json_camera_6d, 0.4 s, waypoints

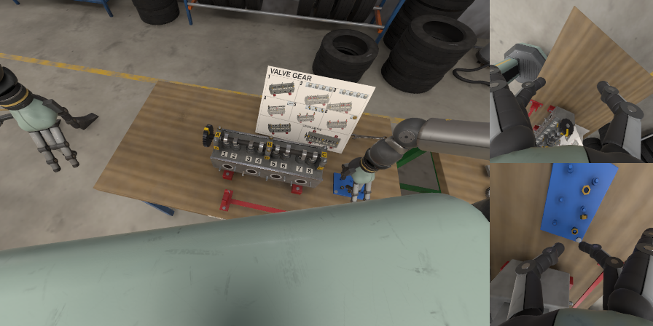R 401 73 745, 0 45 89, 22 87 -44, 22, tips 0 -21 145, 23 102 129, 0 19 147, -23 98 133. L -505 -74 553, -1 44 90, -29 -86 42, 83, tips 0 52 145, 23 -102 130, 0 -49 146, -23 -102 129. Base. Camera 779, 0 -44 -90
{"right": {"position": [0.401, 0.073, 0.745], "rotation": [0.975, -0.200, 0.099, 0.223, 0.872, -0.436], "gripper": 0.022, "thumb": [0.000, -0.021, 0.145], "index": [0.023, 0.102, 0.129], "middle": [0.000, 0.019, 0.147], "ring": [-0.023, 0.098, 0.133]}, "left": {"position": [-0.505, -0.074, 0.553], "rotation": [-0.957, 0.256, -0.134, -0.289, -0.858, 0.424], "gripper": 0.083, "thumb": [0.000, 0.052, 0.145], "index": [0.023, -0.102, 0.130], "middle": [0.000, -0.049, 0.146], "ring": [-0.023, -0.102, 0.129]}, "base": [0.000, 0.000, 0.000]}

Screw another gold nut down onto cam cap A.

{"right": {"position": [0.412, 0.085, 0.762], "rotation": [0.954, -0.267, 0.133, 0.298, 0.854, -0.426], "gripper": 0.023, "thumb": [0.000, -0.021, 0.145], "index": [0.023, 0.102, 0.130], "middle": [0.000, 0.019, 0.147], "ring": [-0.023, 0.102, 0.129]}, "left": {"position": [-0.505, -0.074, 0.553], "rotation": [-0.957, 0.256, -0.133, -0.289, -0.858, 0.425], "gripper": 0.084, "thumb": [0.000, 0.052, 0.145], "index": [0.023, -0.102, 0.130], "middle": [0.000, -0.049, 0.146], "ring": [-0.023, -0.102, 0.130]}, "base": [0.000, 0.000, 0.000]}
